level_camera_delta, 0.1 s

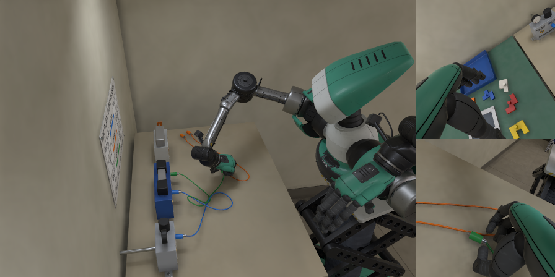R 30 913 1165, -13 92 38, 95 0 32, 13, tips 18 27 106, 18 67 108, 7 44 74, -10 40 66, -22 39 60. L 273 561 558, 0 100 0, 97 0 23, 96, tips 15 12 123, 21 -106 124, 4 -106 125, -13 -107 122, -28 -104 102. Base. Camera 939, -2 54 84, 100 3 0

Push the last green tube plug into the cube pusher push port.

R503509506500500500499t500500500m500500500r500500500l500500500 B500500500
